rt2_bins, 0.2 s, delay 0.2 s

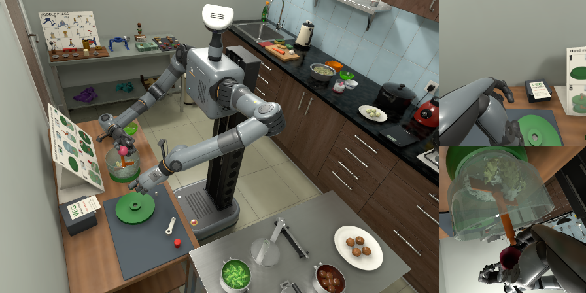R 511 33 977, 27 92 28, -76 38 -53, 32, tips 16 20 124, 26 71 125, 6 67 125, -14 42 56. L 516 302 1026, 18 -45 -88, -93 -36 0, 21, tips 17 -20 107, 26 -72 109, 6 -44 75, -13 -40 66. Base. Camera 697 1022 1892, -45 -60 -66, -86 50 12

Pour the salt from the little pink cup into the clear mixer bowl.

0 126 130 128 106 125 141 209 128 128 128 128 128 128 128 128 128 128 128 128 128 128 128 128 128 128 199 128 128 128 128 128 128 128 128 128 128 128 128 128 128 128
